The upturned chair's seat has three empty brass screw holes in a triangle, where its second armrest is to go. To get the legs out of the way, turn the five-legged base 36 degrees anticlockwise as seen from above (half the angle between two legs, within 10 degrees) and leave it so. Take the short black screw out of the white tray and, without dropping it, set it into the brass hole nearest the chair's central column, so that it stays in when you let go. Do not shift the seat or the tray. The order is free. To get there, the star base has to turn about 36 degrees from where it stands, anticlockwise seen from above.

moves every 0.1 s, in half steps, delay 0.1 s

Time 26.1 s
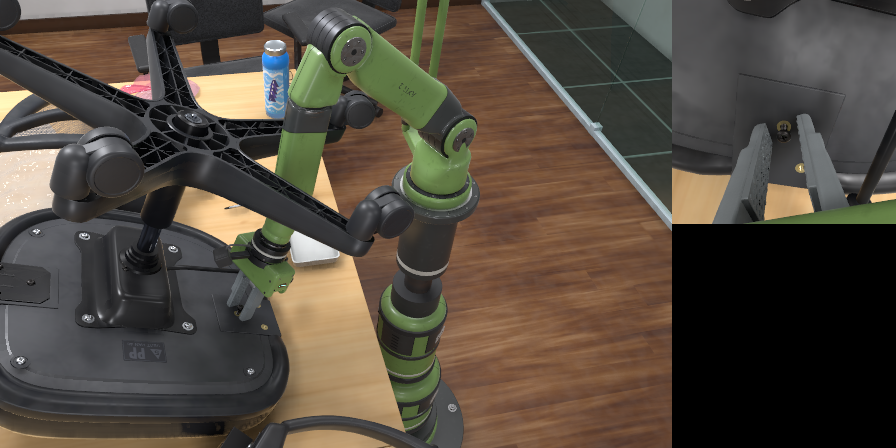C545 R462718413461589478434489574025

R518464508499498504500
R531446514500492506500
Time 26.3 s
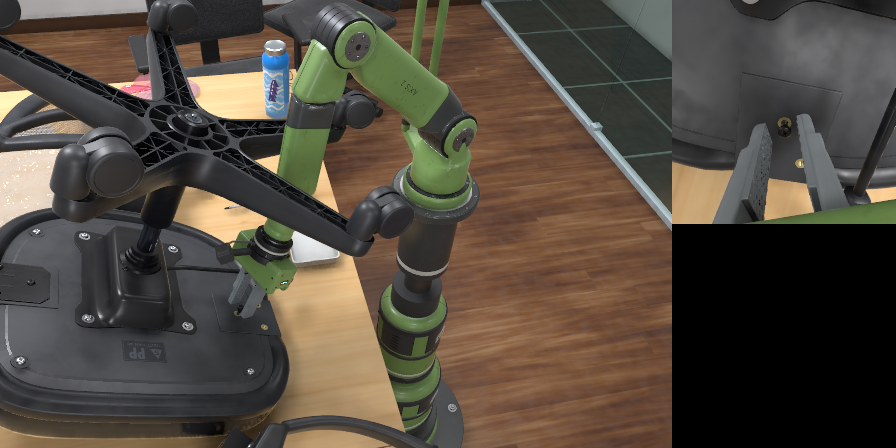C545 R464714413460589477434489574025

R544438520504484508500
R552444523506478508500
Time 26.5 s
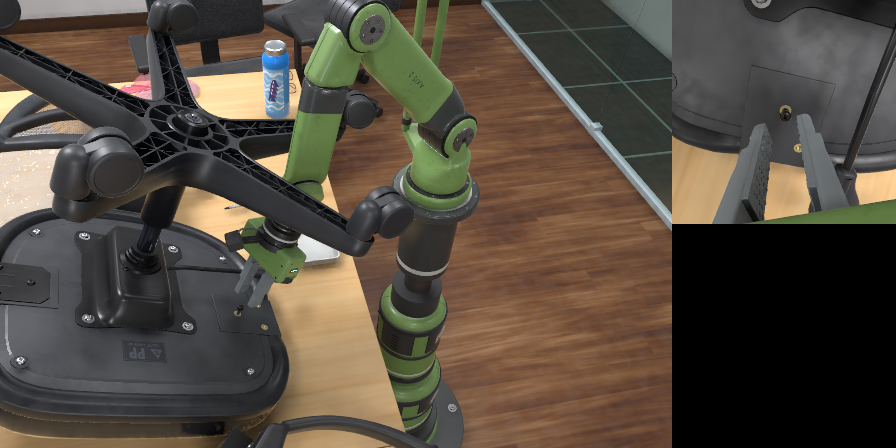C545 R469708416458588476430486570025

R548458520506480506500
R534476513507484504500
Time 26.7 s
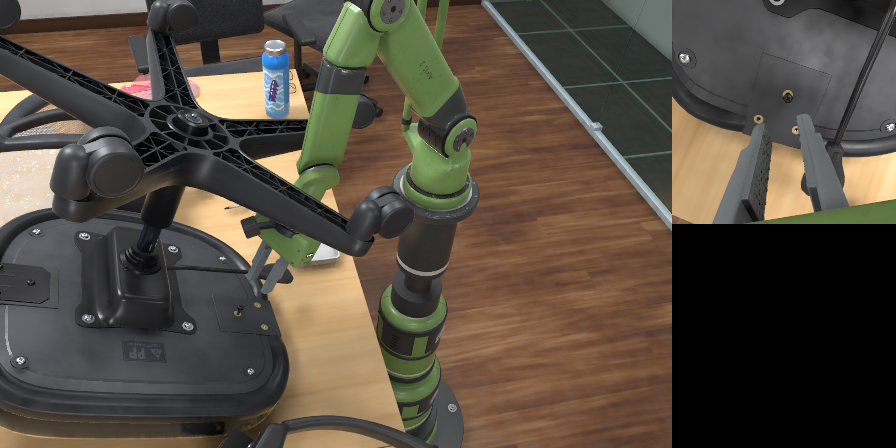C545 R474703418458587475425482564025

R517490507
R507496504502496501500
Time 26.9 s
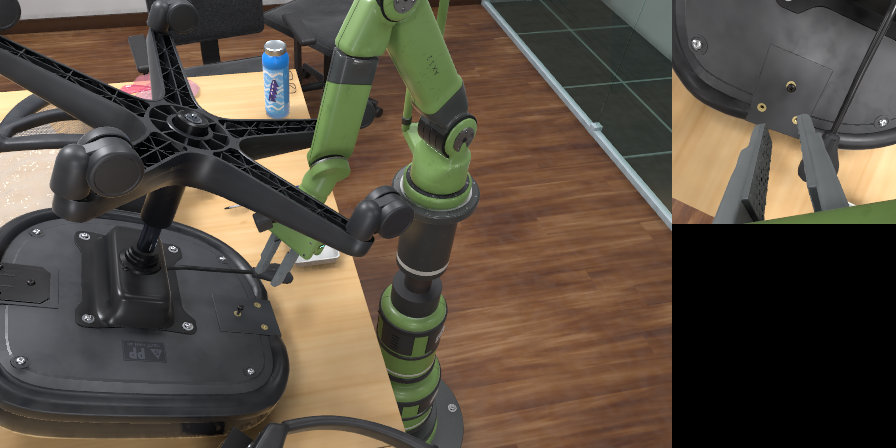C545 R476702419458587475423480561025

hold
hold
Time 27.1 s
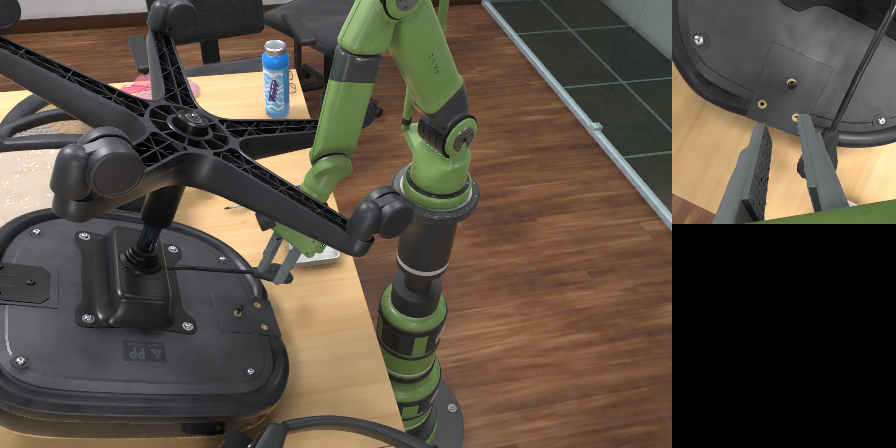C545 R476701419458587475423480560025

hold
hold
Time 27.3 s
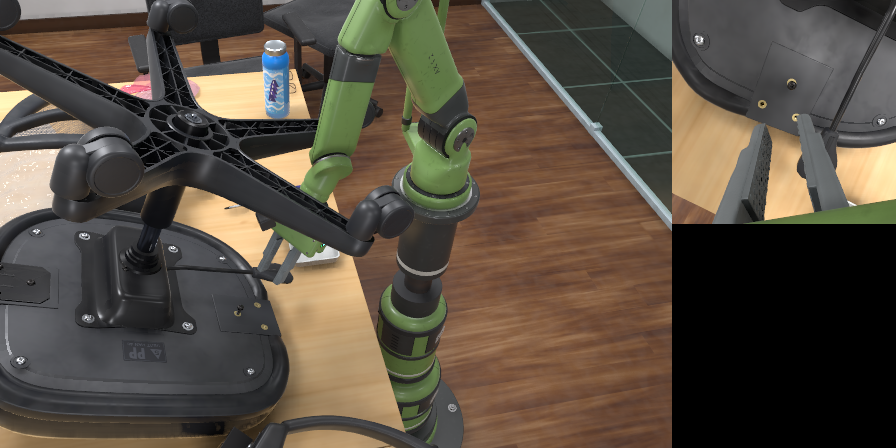C545 R476701419458587475423480560025

hold
hold
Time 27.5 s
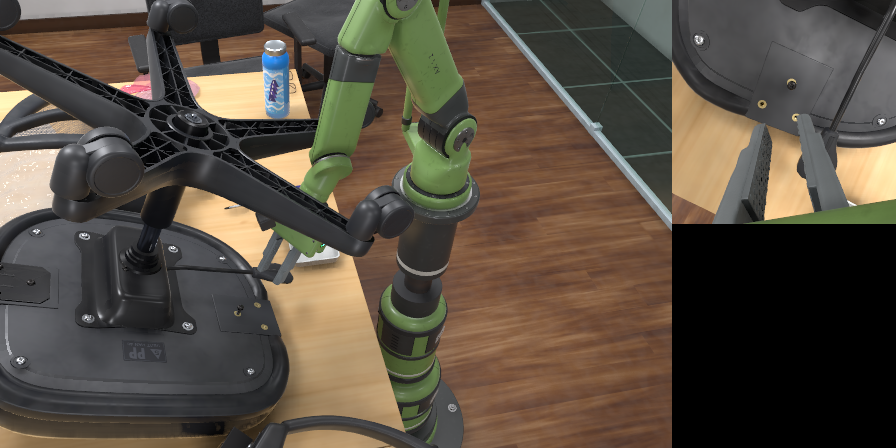C545 R476701419458587475423480560025

hold
hold
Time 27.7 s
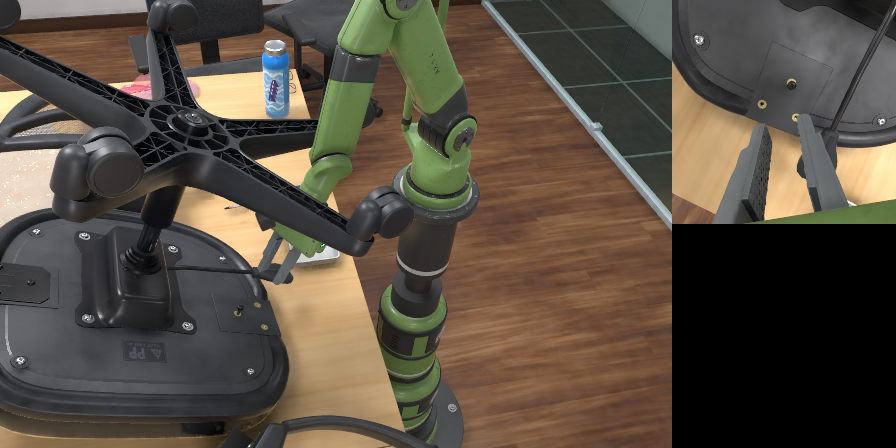C545 R476701419458587475423480560025

hold
